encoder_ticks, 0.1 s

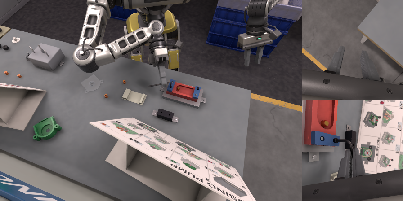R joints 73 22 -87 132 -164 109 1, 427 -33 91, 86 2 -51, 51 3 86, 4. L joints 66 81 -54 130 -108 92 44, 395 345 101, 40 15 -90, 0 -99 -16, 34. Torso joints 290. Base. Camera 838 -137 673, -50 6 -86, 16 99 -2
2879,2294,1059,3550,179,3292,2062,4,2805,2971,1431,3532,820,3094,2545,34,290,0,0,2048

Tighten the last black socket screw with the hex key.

2951,2235,1000,3512,255,3352,2185,0,2804,2973,1431,3531,820,3091,2544,34,290,0,0,2048
